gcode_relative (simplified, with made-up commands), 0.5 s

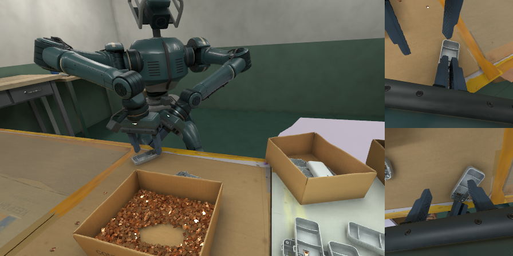R 506 -215 63, -8 8 -99, -66 -75 -1, 65. L 458 -188 51, 12 -79 -60, -99 -16 1, 5. Camera 1033 -291 362, -83 37 -42, 43 90 -7

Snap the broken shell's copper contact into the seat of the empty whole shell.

T1 G91 G1 X42.5 Y20.8 Z12.2 A-4.1 B-4.8 C19.5 S69.7
T2 G91 G1 X0.0 Y0.0 Z0.0 A0.0 B0.0 C0.0 S0.0
